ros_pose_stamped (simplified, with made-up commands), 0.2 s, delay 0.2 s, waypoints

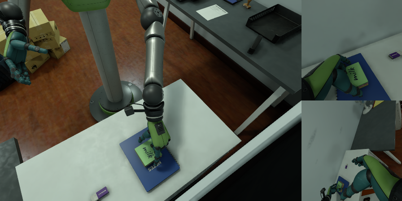R 535 -184 289, 68 70 -21, 60 -70 -40, 96, tips 15 -12 123, 21 106 124, 4 106 125, -13 107 122, -28 104 102. L 820 132 46, 15 -37 -92, -94 -35 -1, 63, tips 16 7 124, 15 -99 125, 6 -44 66, -10 -42 58, -22 -41 53. Camera 1031 86 714, -54 14 -83, 23 97 1
right_pose: {position: {x: 0.5349, y: -0.1845, z: 0.2890}, orientation: {x: -0.765, y: -0.149, z: -0.514, w: 0.359}}
right_gripper: {position: 0.0960}
right_thumb: {thumb_x: 0.0149, thumb_y: -0.0120, thumb_z: 0.1231}
right_index: {index_x: 0.0211, index_y: 0.1056, index_z: 0.1242}
right_middle: {middle_x: 0.0039, middle_y: 0.1063, middle_z: 0.1253}
right_ring: {ring_x: -0.0126, ring_y: 0.1067, ring_z: 0.1216}
right_little: {little_x: -0.0282, little_y: 0.1043, little_z: 0.1022}
left_pose: {position: {x: 0.8197, y: 0.1320, z: 0.0458}, orientation: {x: 0.804, y: -0.559, z: 0.169, w: 0.111}}
left_gripper: {position: 0.0634}
left_thumb: {thumb_x: 0.0157, thumb_y: 0.0067, thumb_z: 0.1244}
left_index: {index_x: 0.0149, index_y: -0.0994, index_z: 0.1252}
left_middle: {middle_x: 0.0064, middle_y: -0.0438, middle_z: 0.0665}
left_ring: {ring_x: -0.0103, ring_y: -0.0418, ring_z: 0.0575}
left_little: {little_x: -0.0222, little_y: -0.0405, little_z: 0.0534}

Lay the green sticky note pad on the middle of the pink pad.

right_pose: {position: {x: 0.5348, y: -0.1844, z: 0.2891}, orientation: {x: -0.765, y: -0.149, z: -0.514, w: 0.360}}
left_pose: {position: {x: 0.8197, y: 0.1321, z: 0.0553}, orientation: {x: 0.804, y: -0.559, z: 0.169, w: 0.111}}
left_gripper: {position: 0.0712}
left_thumb: {thumb_x: 0.0153, thumb_y: 0.0125, thumb_z: 0.1232}
left_index: {index_x: 0.0150, index_y: -0.1054, index_z: 0.1242}
left_middle: {middle_x: 0.0064, middle_y: -0.0439, middle_z: 0.0723}
left_ring: {ring_x: -0.0098, ring_y: -0.0397, ring_z: 0.0617}
left_little: {little_x: -0.0212, little_y: -0.0396, little_z: 0.0577}
